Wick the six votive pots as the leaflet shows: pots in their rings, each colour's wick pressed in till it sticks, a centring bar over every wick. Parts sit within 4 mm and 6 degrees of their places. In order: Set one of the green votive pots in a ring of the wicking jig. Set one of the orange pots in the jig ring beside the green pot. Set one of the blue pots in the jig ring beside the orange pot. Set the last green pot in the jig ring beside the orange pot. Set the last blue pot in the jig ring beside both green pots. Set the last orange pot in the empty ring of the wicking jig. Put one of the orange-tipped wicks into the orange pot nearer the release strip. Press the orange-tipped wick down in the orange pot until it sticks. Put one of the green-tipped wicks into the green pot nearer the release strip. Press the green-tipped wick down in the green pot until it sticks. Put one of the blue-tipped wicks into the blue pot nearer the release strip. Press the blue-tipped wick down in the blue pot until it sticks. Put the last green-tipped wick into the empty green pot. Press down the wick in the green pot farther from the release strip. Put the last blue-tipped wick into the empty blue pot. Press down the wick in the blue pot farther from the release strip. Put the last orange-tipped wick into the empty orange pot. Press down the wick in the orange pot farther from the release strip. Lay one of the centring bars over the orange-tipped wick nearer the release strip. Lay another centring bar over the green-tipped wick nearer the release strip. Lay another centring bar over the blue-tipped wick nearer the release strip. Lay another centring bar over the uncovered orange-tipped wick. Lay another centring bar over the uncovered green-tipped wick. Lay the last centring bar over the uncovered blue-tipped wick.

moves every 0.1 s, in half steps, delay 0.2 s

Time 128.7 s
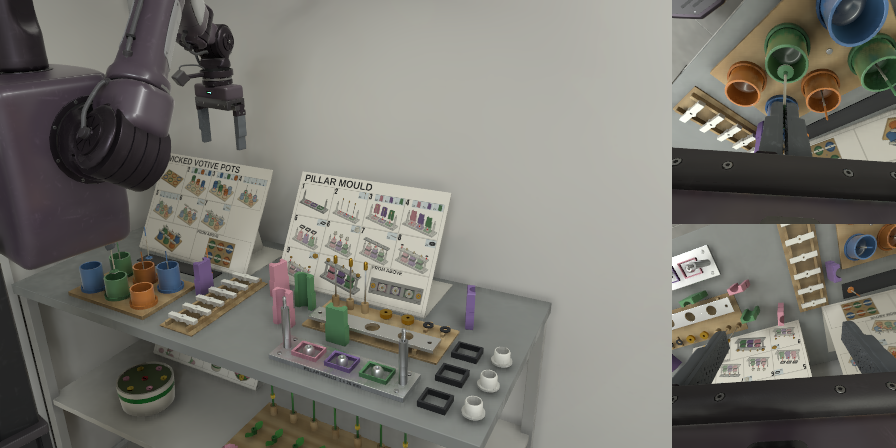C521 R437583578500600500426500567110e439493496 L358650594530595508475500597002e276550560

L500502498
L500510498
L499522496
L500532498
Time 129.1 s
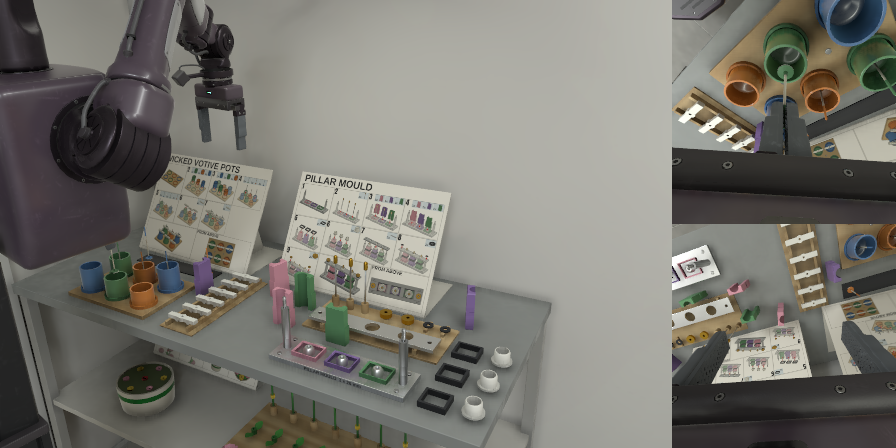C521 R437583578500600500426500567110e439493496 L358650594530595508475500597002e277550561

L500542498
L500544498
L499534496
L499524496
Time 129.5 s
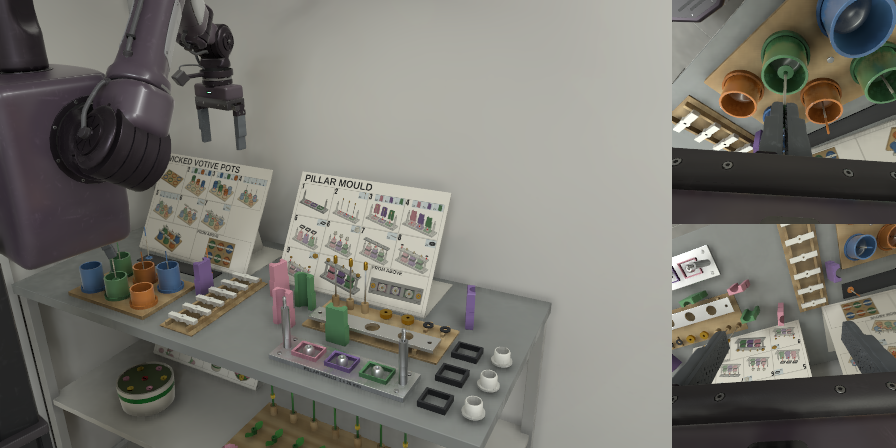C521 R436583578500600500426500567110e439493496 L358657594530595508475500597002e279550565

L502514498
L501506496
L499504496
hold
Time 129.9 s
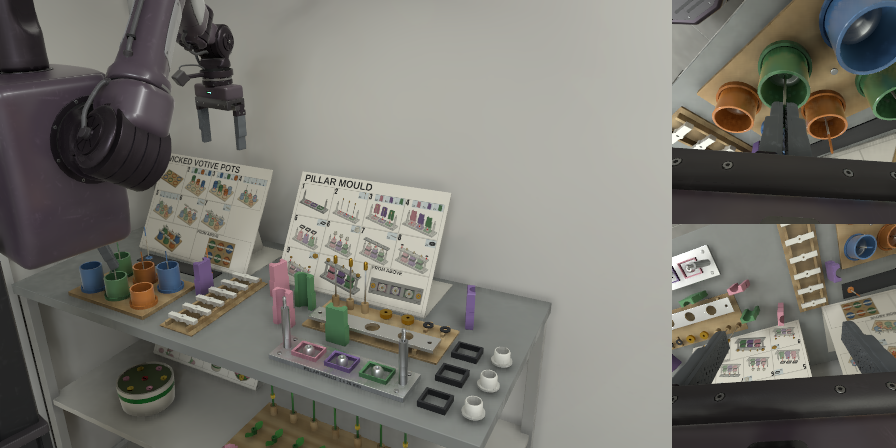C521 R436583578500600500426500567110e439493496 L358664595530595508475500597002e281551568

hold
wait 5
L502498498500500500510
L502498498500500500506
hold
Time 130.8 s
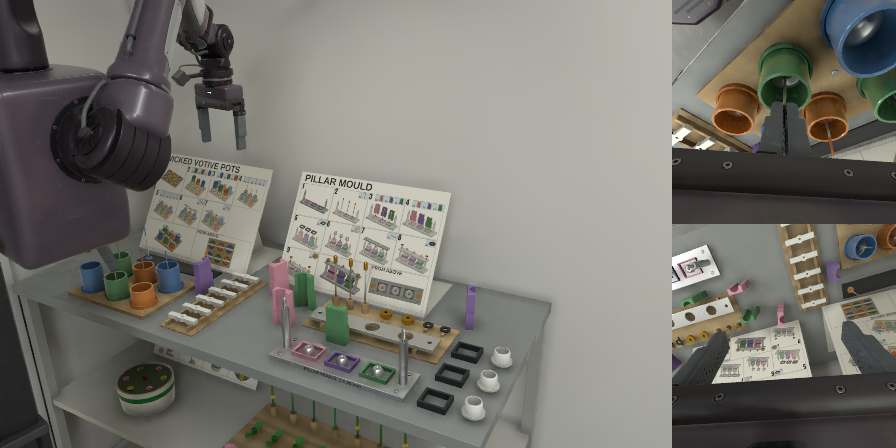C521 R436583578500600500426500567110e439493496 L358664594530595508475500597002e281551569

hold
hold
hold
L500502498498500502500
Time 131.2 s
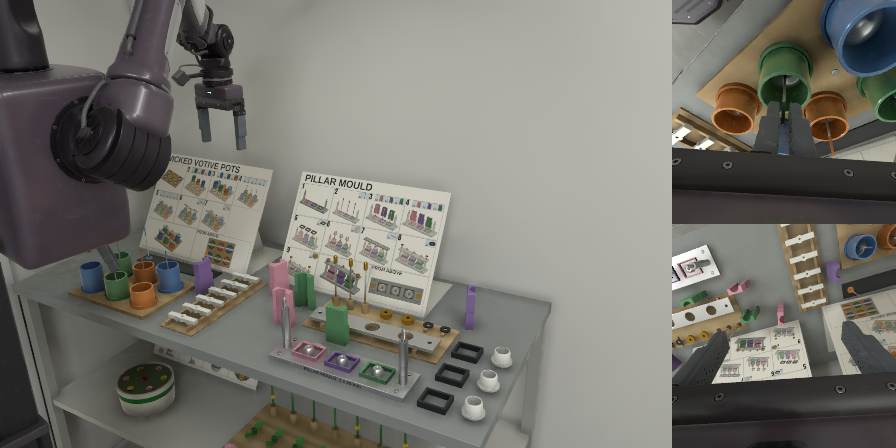C521 R437583578500600500426500567110e439493496 L358664594530595508475500597010e281552569

L504506497497500509500
L506518499498500511500
L506536501498500513500
L504546497498500511500
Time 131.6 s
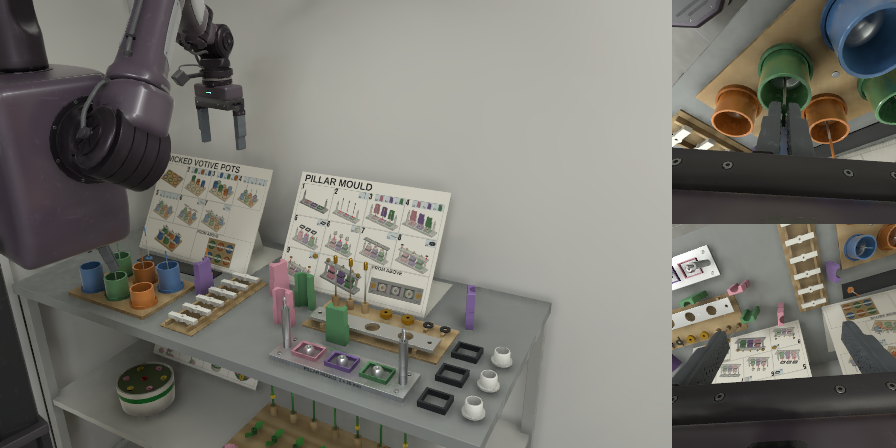C521 R436583578500600500426500567110e439493496 L359665594527596507475500597006e283552571

L502544498
L499536496
L499528496
L499518496
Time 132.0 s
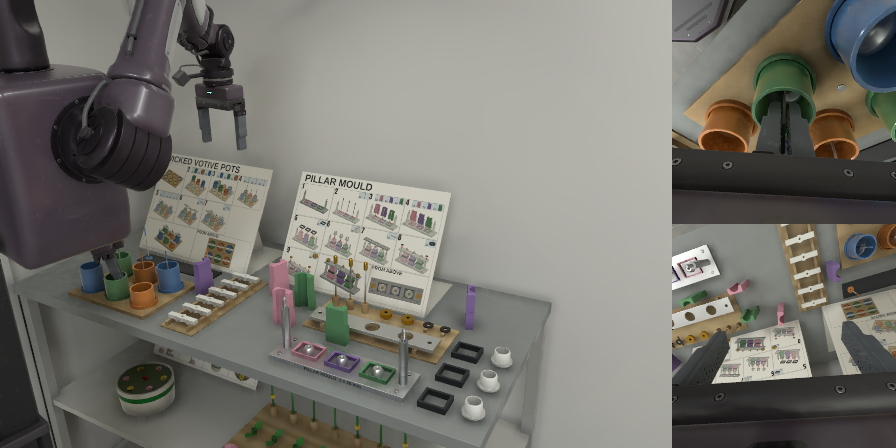C521 R437583578500600500426500567110e439493496 L360674595521598505474500597006e290556579

L500508498
L500504498
L502502498
L502502498
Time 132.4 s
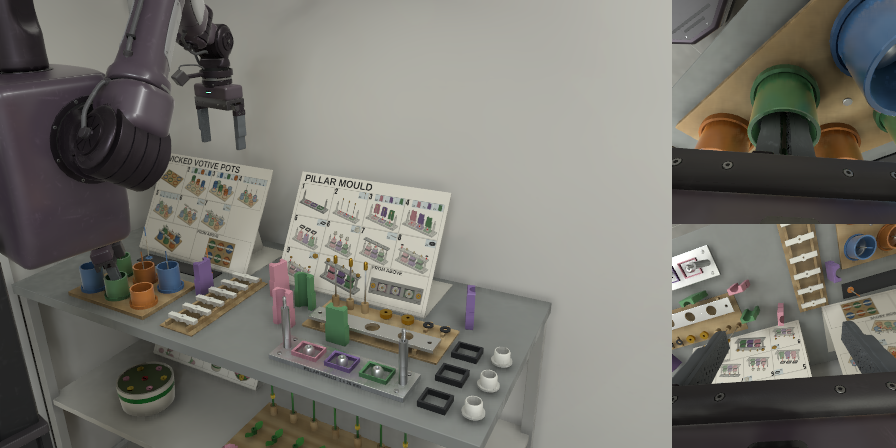C521 R436583578500600500426500567110e439493496 L359679595521598505475500597006e292558581

hold
L499500496
L499500496
hold
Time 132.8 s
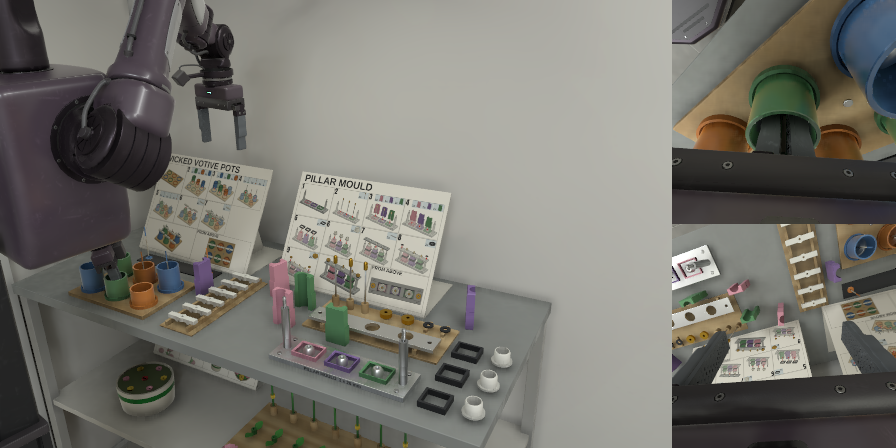C521 R437583578500600500426500567110e439493496 L360680595521598505474500597006e293558582

L500500498
L498502498
hold
hold
L500504498
hold
hold
L498506498
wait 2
L498508498
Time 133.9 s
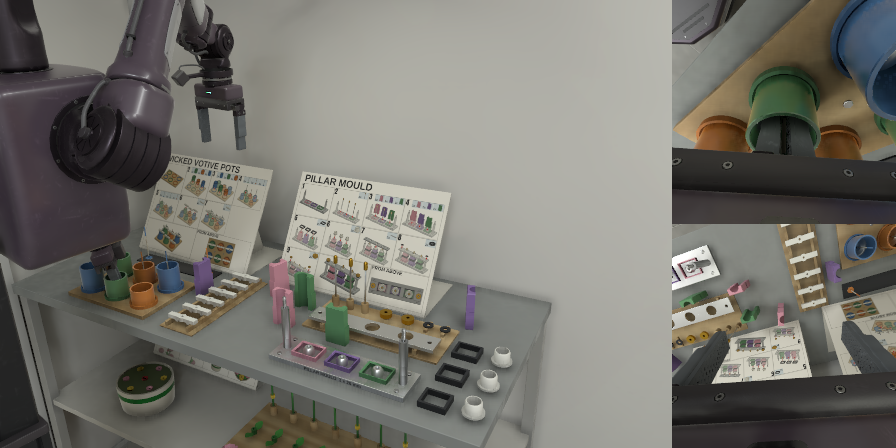C521 R437583578500600500426500567110e439493496 L359680595521598506475500597006e293558582

hold
hold
L498510498
hold
hold
L498512498
hold
hold
L498514498
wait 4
L498512498
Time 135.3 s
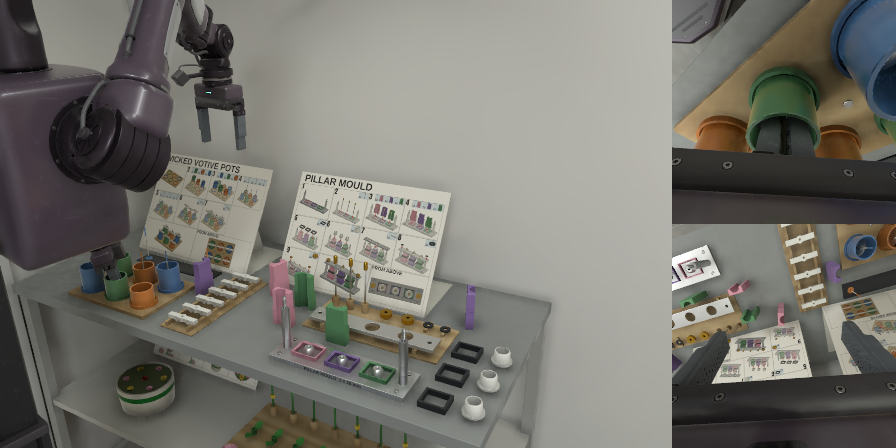C521 R436583578500600500426500567110e439493496 L359680595521598506475500597006e293558582

L498510498
L500506498
L500492498
L502470498
L503444495
L501426494
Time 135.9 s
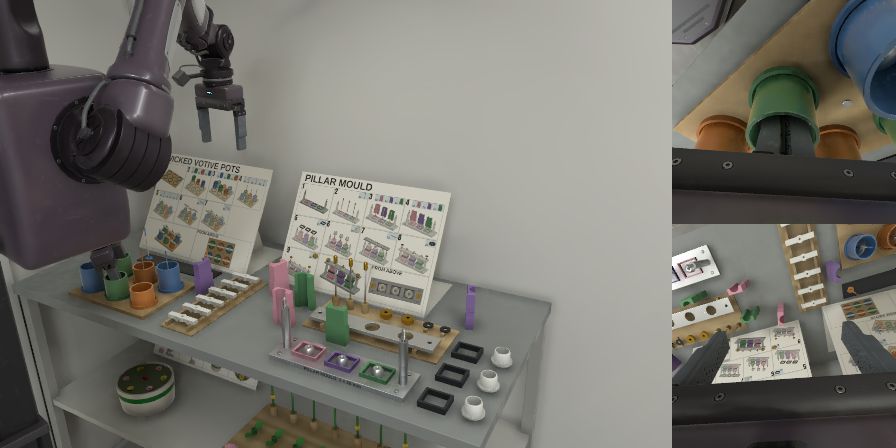C521 R437583578500600500426500567110e439493496 L359679595521598505475500597006e292558581

L499424496
L500434498
L500448498e481494475
L502460500e487502482
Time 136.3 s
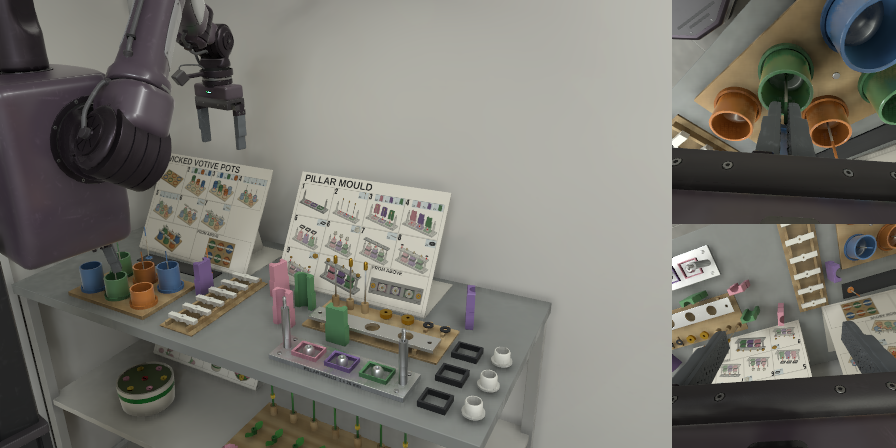C521 R436583578500600500426500567110e439493495 L359664595521598506474500597006e286553575

L502474500e494504491
Le500500502
hold
hold
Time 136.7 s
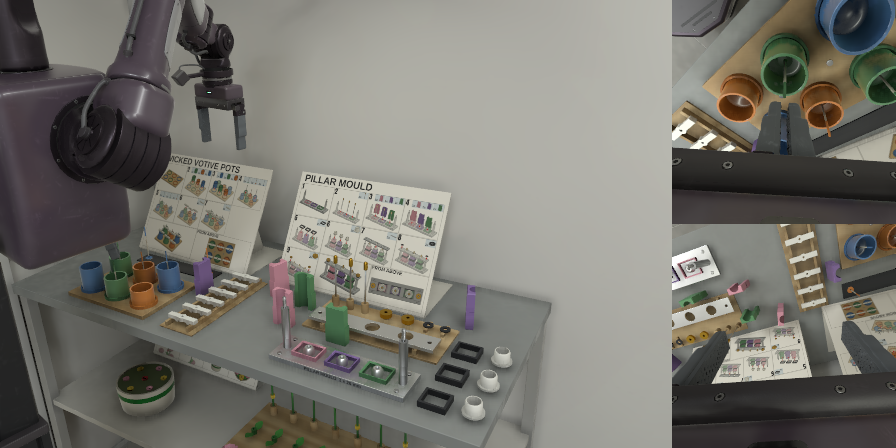C521 R436583578500600500426500567110e439493496 L360656595521598506474500597006e283553570

hold
L500486512502500498520
L500478533
L500484561500500498500
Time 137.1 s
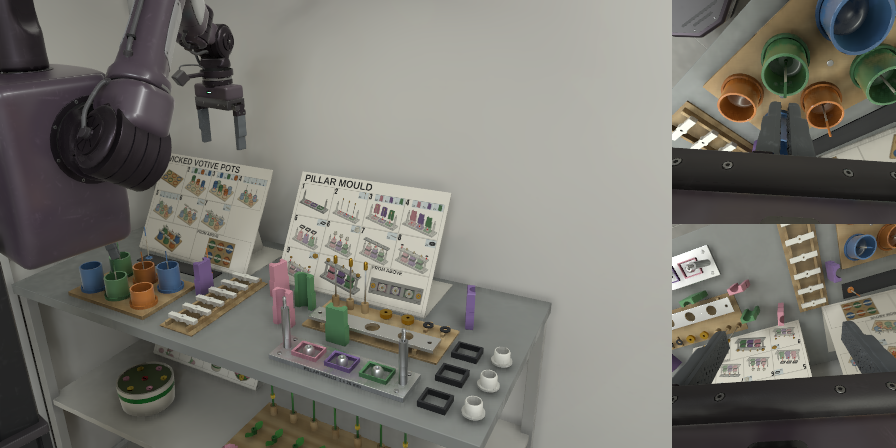C521 R437583578500600500426500567110e439493496 L360656595521598505475500597006e283553571

L503492587501500496500
L503498601501500496500
L504498605501500496500
L504498605501500496500
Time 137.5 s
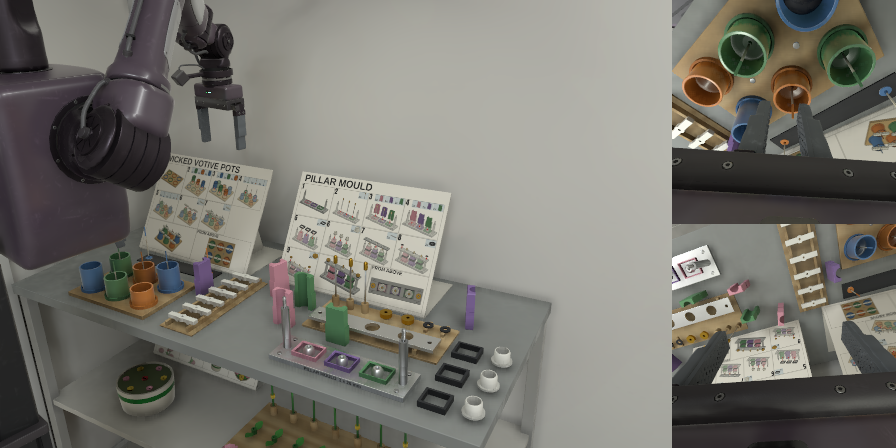C521 R436583578500600500426500567110e439493496 L360653611524597506475500597026e284553573

L502496603503500495500
L501496599503500495500
L501496597503500495500
L502498583501500496500
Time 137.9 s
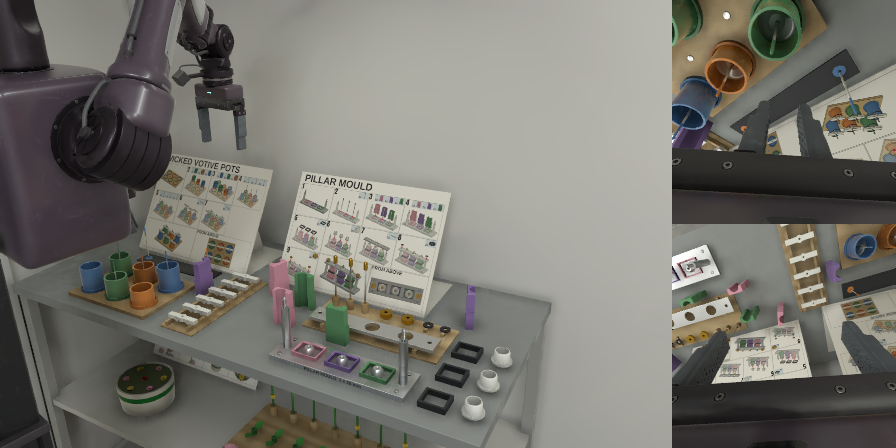C521 R437583578500600500426500567110e439493495 L360654635527596507475500597026e292555581

L501500567502498498500
L502508544
L499516520502500500500
L499512504
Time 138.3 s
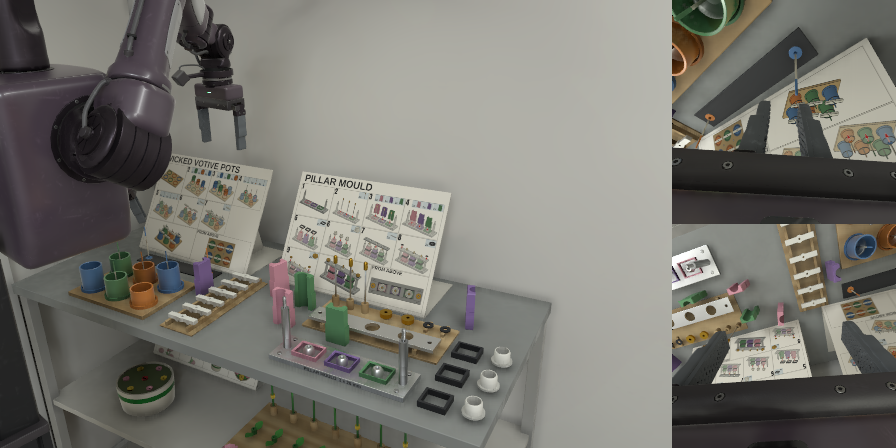C521 R437583578500600500426500567110e439493495 L360654653529595507474501597026e301557588

hold
hold
hold
L500512498
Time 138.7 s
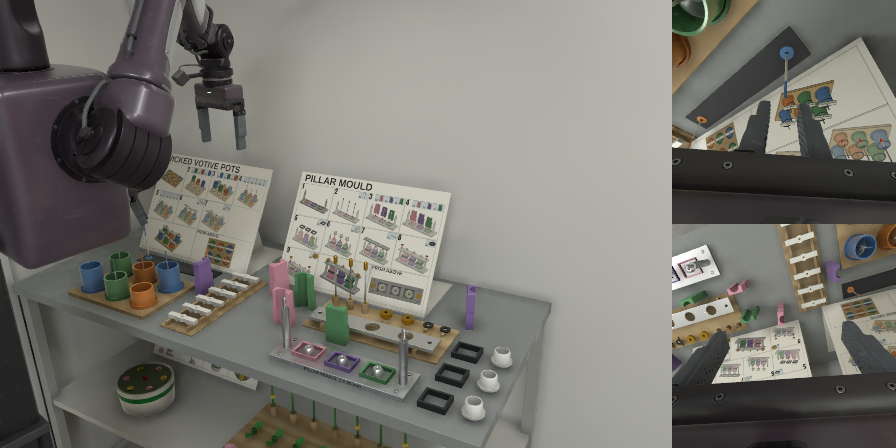C521 R436583578500600500426500567110e439493495 L360656654530595507475500597026e304558590

L500526498
L499534496
L499532496e520504511
L501526496e520502509
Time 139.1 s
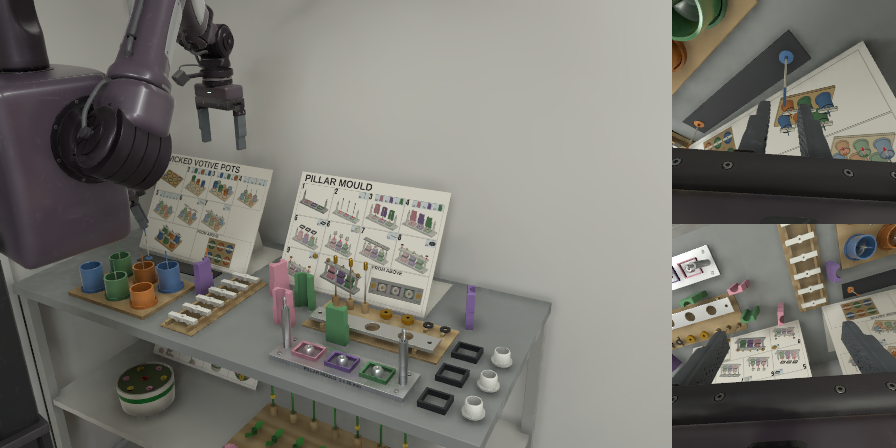C521 R437583578500600500426500567110e439493495 L360660655530595508475500597026e305559591

L502514498e513508504
L499508496e508510501
Le509504505
hold
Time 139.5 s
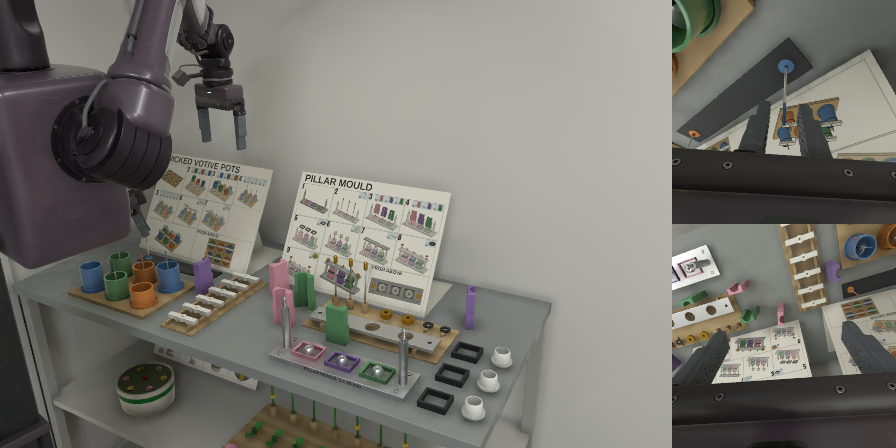C521 R437583578500600500426500567110e439493495 L360666654530595508475500597026e307560592

hold
L499498496500500500474
hold
hold
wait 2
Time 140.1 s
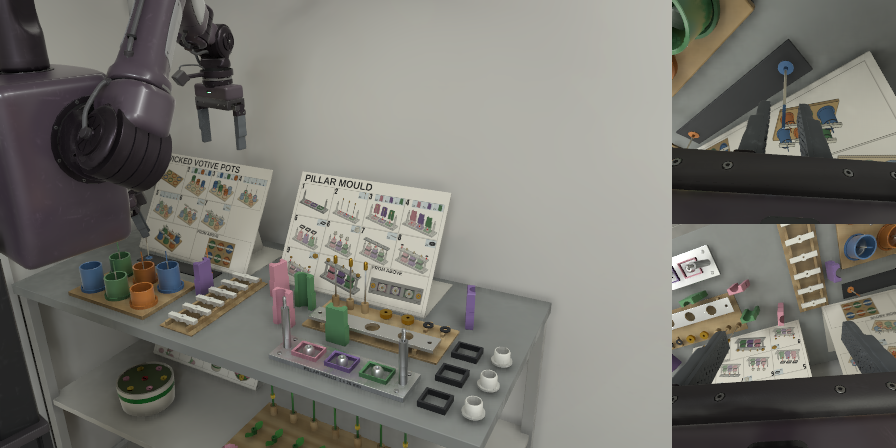C521 R437583578500600500426500567110e439493495 L360666655530595508475500597026e307560592

hold
hold
hold
hold
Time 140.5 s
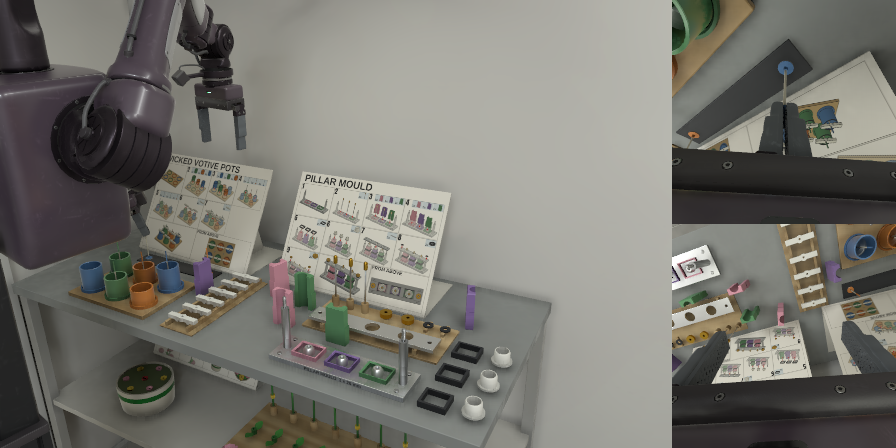C521 R436583578500600500426500567110e439493495 L360666654530595508475500597002e307560592

hold
L501492496
L501476496
L499454496
L499430496
L499414492
L490408477
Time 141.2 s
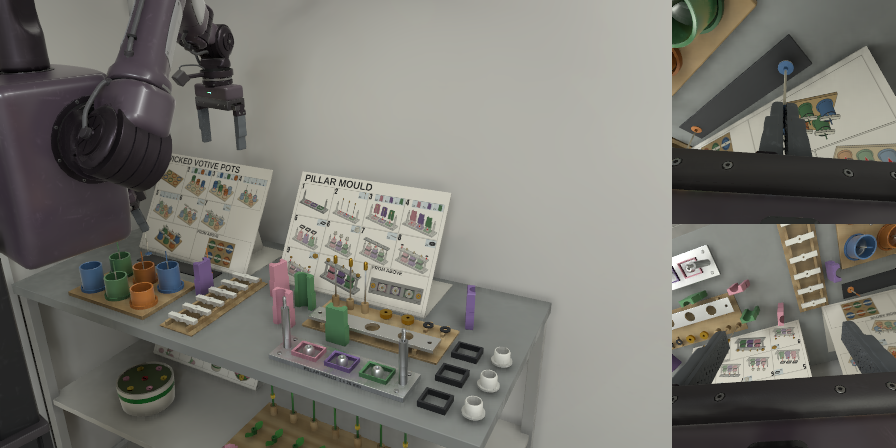C521 R437583578500600500426500567110e439493495 L360661654530595508475500597002e305558591

L483414458
L473434436
L466458419
L462480409
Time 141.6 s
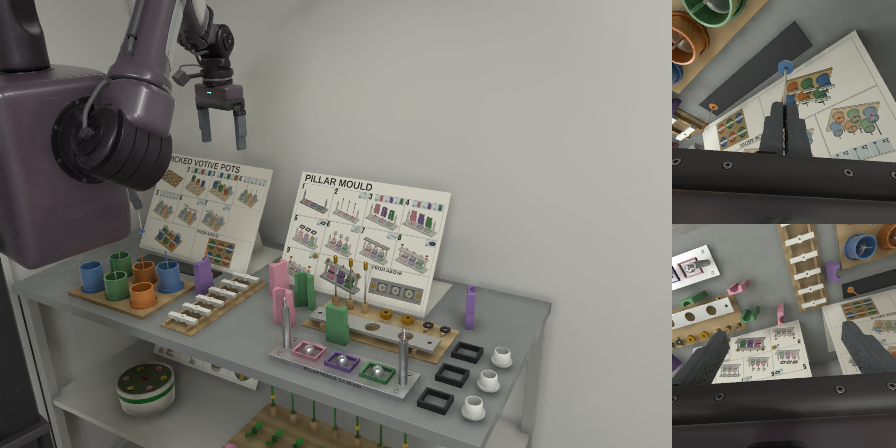C521 R437583578500600500426500567110e439493495 L358643650530595508475500597002e296554585

L459494406
L459498404e449504428
L459498406e454506423
L462500409
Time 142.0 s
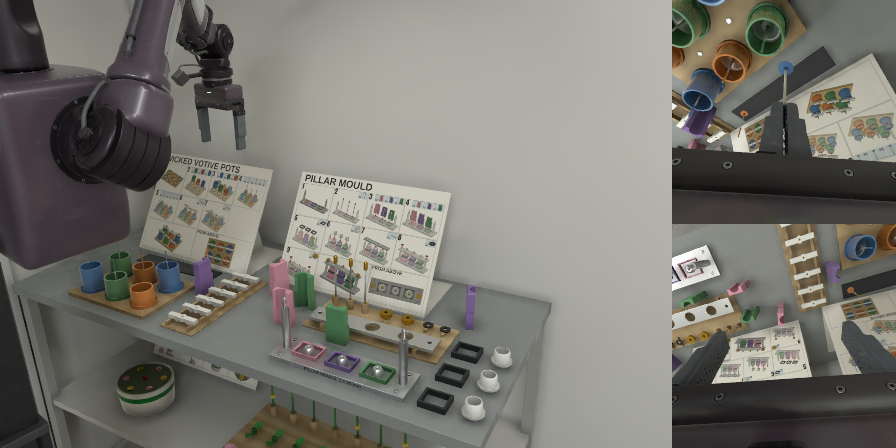C521 R436583578500600500426500567110e439493495 L350637631530595508475500597002e282553570

L465504415
L472518432
L480530455
L490534475
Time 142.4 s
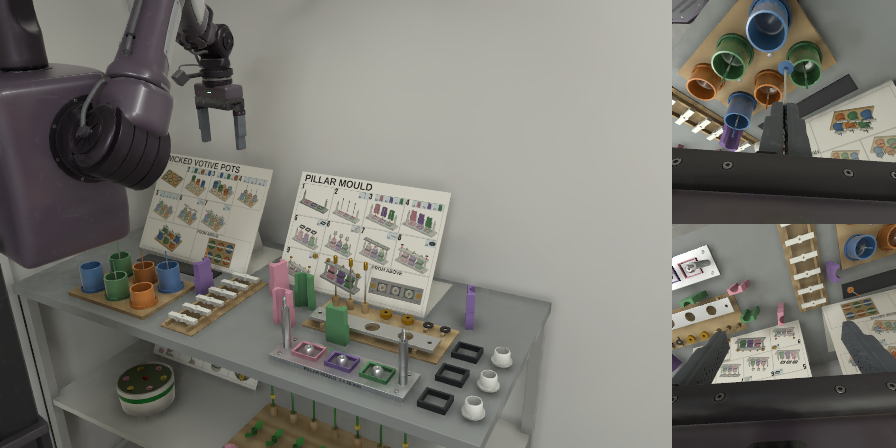C521 R436583578500600500426500567110e439493496 L342637612530595508475500597002e273553552

L496528490
L500516498
hold
hold
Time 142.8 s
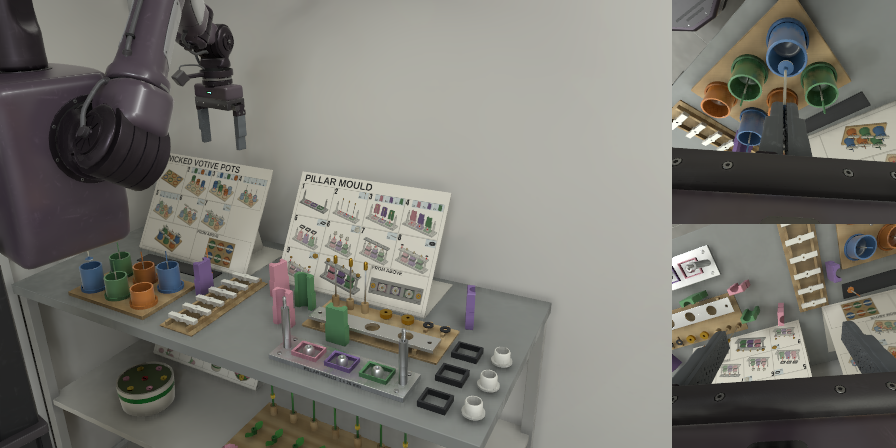C521 R437583578500600500426500567110e439493496 L339644606530595508475500597002e271552548

hold
hold
L501502496
L501508496
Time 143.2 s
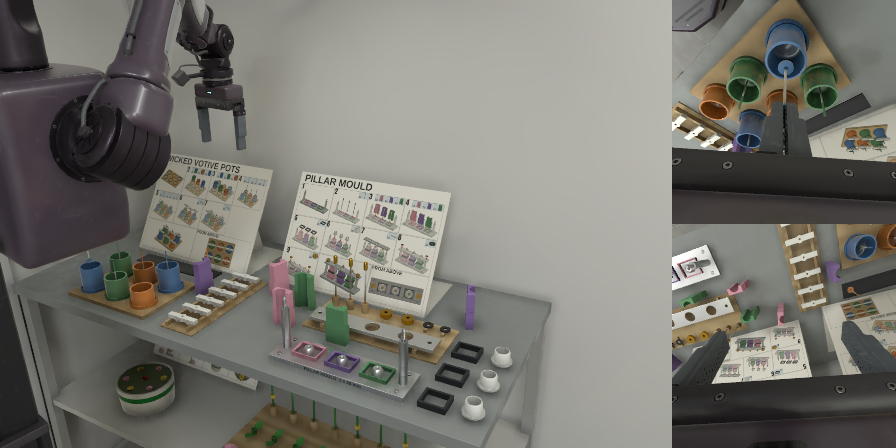C521 R436583578500600500426500567110e439493496 L339645606530595508475500597002e272552548

L500524498e504510510
Re497506505 L499540496
Re499500508 L499548496e508504521
L500550498e511506527
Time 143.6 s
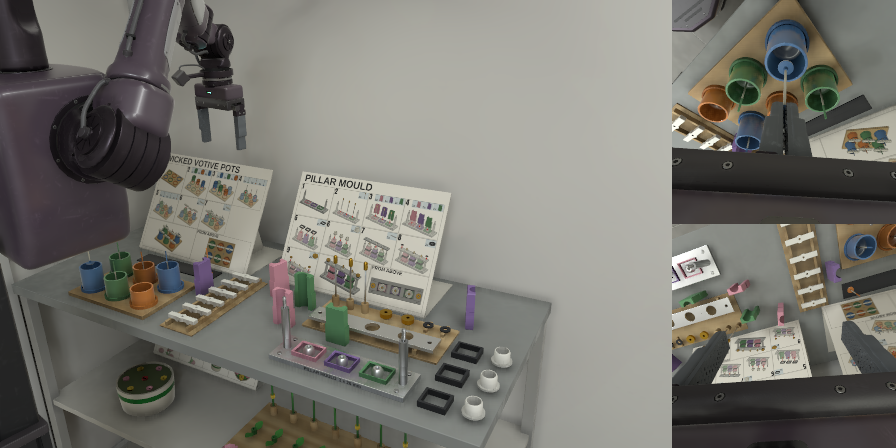C521 R437583578500600500426500567110e439494496 L339648606530595508475500597002e272553549

L500544498
L499530496
L499516496
L501506496
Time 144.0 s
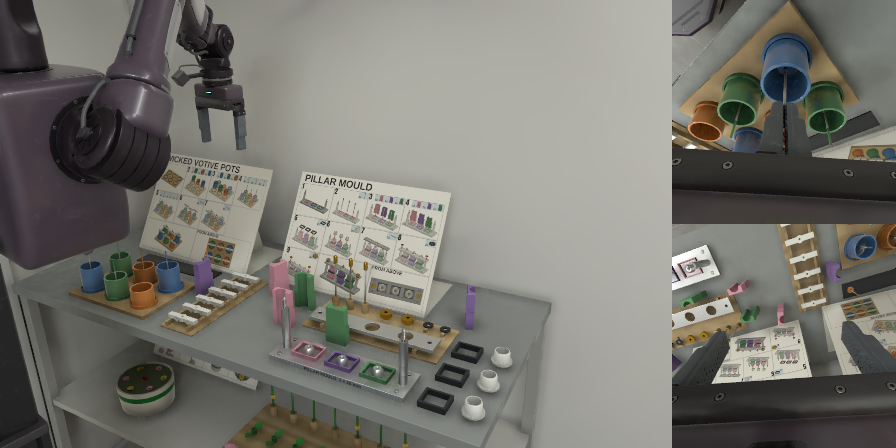C521 R436583578500600500426500567110e439493496 L339659606530595507475500597002e274554554

L501502496
L499502496
hold
hold
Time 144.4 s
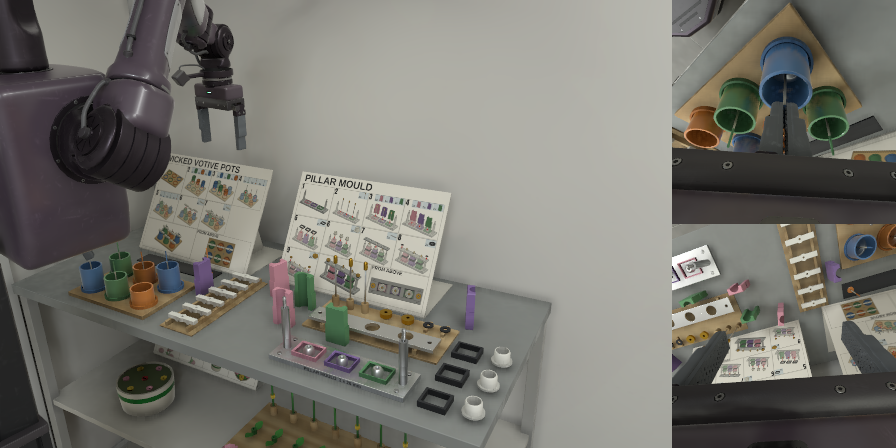C521 R436583578500600500426500567110e439493496 L339661606530595508475500597002e274554555

hold
L502498498500500500540
L502498498500500500540
L500498498502500500540
L499498496502500500540
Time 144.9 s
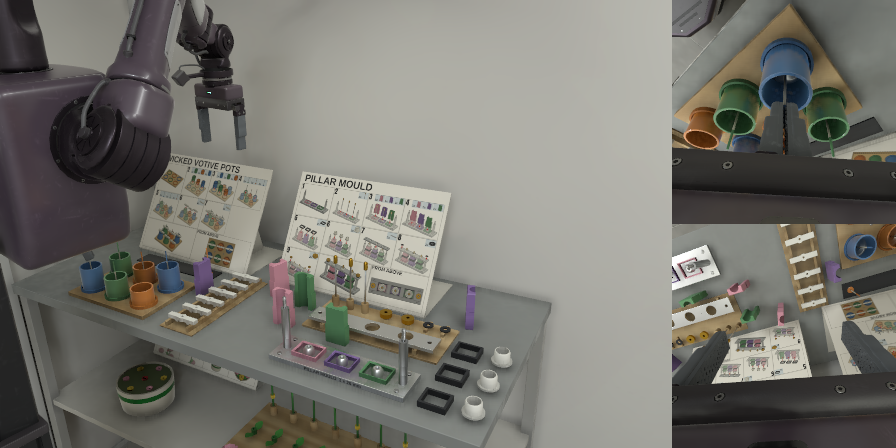C521 R436583578500600500426500567110e439493496 L339662605530595508475500597002e274554556

L499498496500500500540
L500498498500500500540
L500498498500500500530
hold
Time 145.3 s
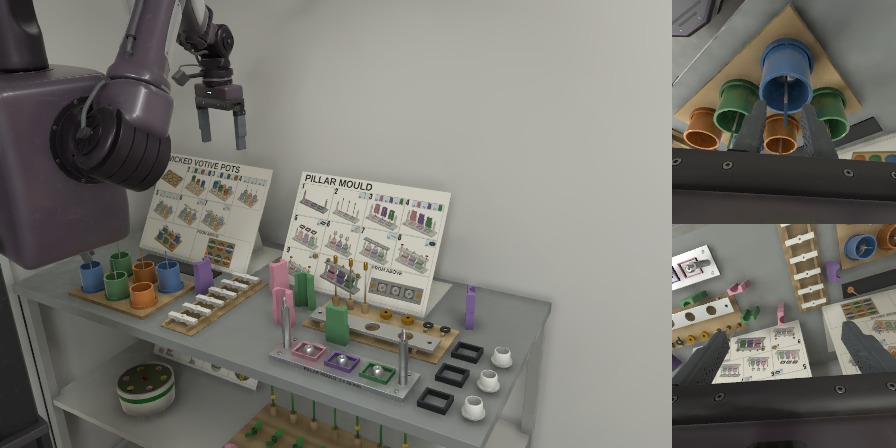C521 R436583578500600500426500567110e439493496 L339662605530595508475500597040e274554555

hold
hold
L501500496500504500500
L501506496499510504500
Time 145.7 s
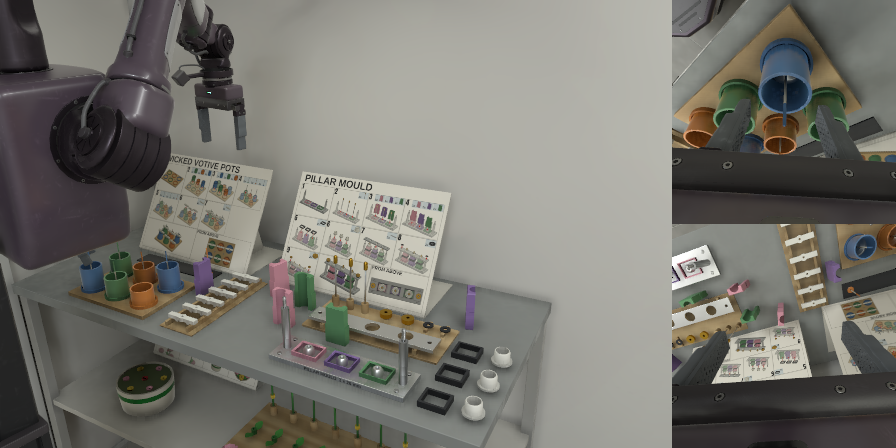C521 R437583578500600500426500567110e439493496 L339662606530595508475500597063e274554555

L499512496499518508500
L499516496500526510500
L499518496500532512500
L499520496500534512500
